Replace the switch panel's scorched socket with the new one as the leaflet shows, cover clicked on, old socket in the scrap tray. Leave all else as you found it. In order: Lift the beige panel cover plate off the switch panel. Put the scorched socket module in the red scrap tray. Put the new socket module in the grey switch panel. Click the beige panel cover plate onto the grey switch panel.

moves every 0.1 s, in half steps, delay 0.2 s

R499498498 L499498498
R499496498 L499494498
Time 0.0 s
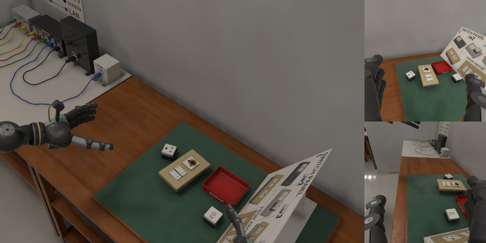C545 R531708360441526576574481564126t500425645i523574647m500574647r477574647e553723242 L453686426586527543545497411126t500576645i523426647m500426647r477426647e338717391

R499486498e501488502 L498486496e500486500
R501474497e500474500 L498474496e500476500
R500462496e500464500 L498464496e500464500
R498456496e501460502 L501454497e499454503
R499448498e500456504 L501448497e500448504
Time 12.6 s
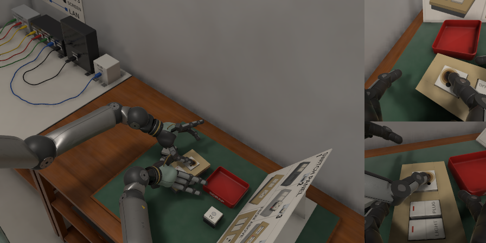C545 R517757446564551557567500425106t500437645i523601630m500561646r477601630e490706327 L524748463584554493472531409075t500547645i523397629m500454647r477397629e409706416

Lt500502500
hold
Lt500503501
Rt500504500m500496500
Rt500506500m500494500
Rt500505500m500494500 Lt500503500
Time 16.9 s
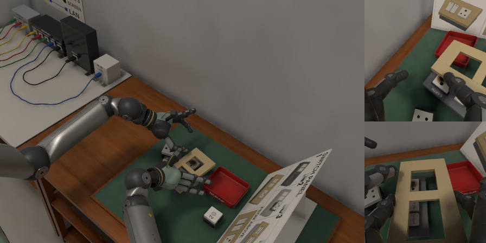C545 R520743432564551558567500426087t500446645i523590640m500550647r477590639e505704313 L518734462582557503488522403050t500537644i523398630m500469645r477398630e405713409

R518454404e548476420 L504514473486452503500
R519454405e543474420 L504514473486452503500
R519454405499500498500e537472417 L505514475486450503500
R517460414e527474420 L505514475488450502500
R514464424e517480427 L503516476491452500500
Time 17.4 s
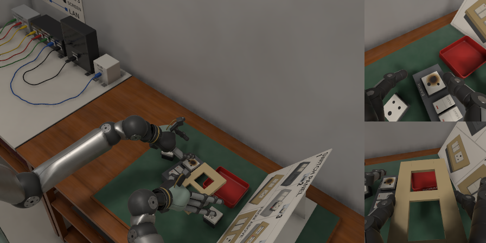C545 R525730406563551558568500426087t500446645i523590640m500550647r477590639e519698291 L519738456572563528530508405057t500538645i523397629m500463646r477397629e403721394

R511470440500500500500e510486438 L503516480493458499500
R508478455 L505516488495466498500
R503488476 L509518500497478499500
L511520508
L507512508500498500500
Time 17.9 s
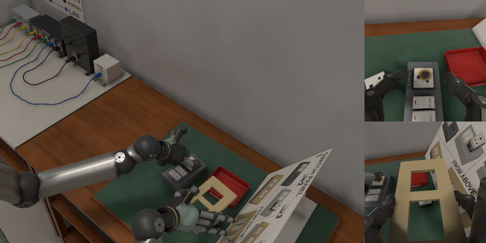C545 R530722388563552558568500427087t500446645i523590640m500550647r477590639e524692273 L521743451557567548565500424057t500538645i523397629m500463646r477397629e403721395

hold
hold
hold
hold
hold
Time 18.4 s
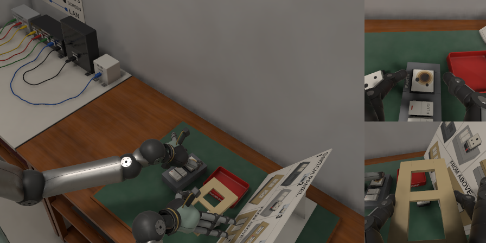C545 R530721387563552558568500427087t500446645i523590640m500550647r477590639e524692272 L522746452554567550568500427057t500538645i523397629m500463646r477397629e406719396

L498500501
R493500499 L496500502
hold
R493498499
hold
